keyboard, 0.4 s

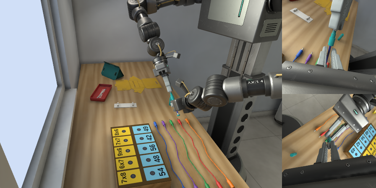R 146 416 810, 34 79 -51, -29 -42 -86, 10. L 171 471 769, -27 59 76, 90 -13 42, 13. Base. Camera 1323, 1 48 88, 100 -3 0

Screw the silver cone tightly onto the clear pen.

R> f1 s1 i16 e36 l23 x10 L> x13
